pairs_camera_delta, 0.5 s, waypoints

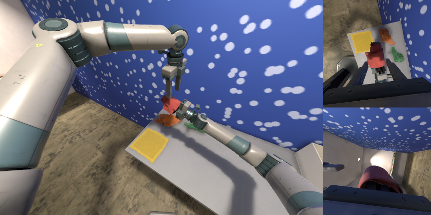R 17 -57 685, -77 -53 35, -15 69 71, 6. L 63 -83 585, 4 65 76, 62 -61 50, 69. Base. Head 3 40. Camera 852, 0 -76 -65

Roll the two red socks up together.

R: position x=+1 y=+0 z=+0 rotation rx=-0.1 ry=+0.0 rz=+0.0 grip=-1 | L: position x=+7 y=+22 z=+35 rotation rx=-3.0 ry=-6.7 rz=+7.2 | base forward=+0 left=+0 turn_left=+0.0 | head pan=+0.0 tilt=+0.1
